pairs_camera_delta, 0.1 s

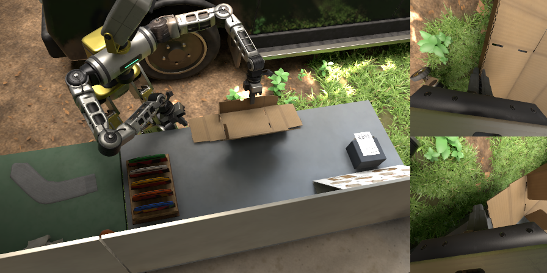R -97 -63 1618, 53 44 73, 84 -41 -36, 0. L 223 -170 1637, 1 72 70, 21 68 -70, 3. Base. Camera 2146, 5 -50 -87

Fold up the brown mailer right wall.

R: position x=+15 y=+1 z=+2 rotation rx=+0.4 ry=+0.3 rz=-0.1 | L: position x=+0 y=+1 z=+1 rotation rx=+0.1 ry=-0.2 rz=+0.3 grip=-2 | base forward=+0 left=+0 turn_left=+0.0
